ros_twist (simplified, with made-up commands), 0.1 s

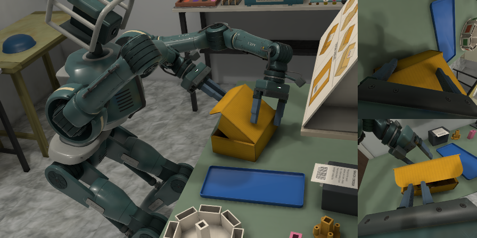R 414 56 869, 82 -12 -55, -15 -99 0, 19. L 568 11 815, -12 -52 -85, -49 -71 50, 100. Base. Camera 783 -1037 1529, -37 76 -53, 93 35 -14

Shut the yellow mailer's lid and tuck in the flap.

right_twist: {linear: {x: 0.006, y: 0.003, z: -0.069}, angular: {x: 0.00, y: 0.00, z: 0.00}}
right_gripper: {position: 0.020}
left_twist: {linear: {x: -0.007, y: 0.004, z: -0.002}, angular: {x: -0.09, y: -0.14, z: -0.17}}
left_gripper: {position: 0.100}
cmd_vel: {linear: {x: 0.000, y: 0.000}, angular: {z: 0.00}}
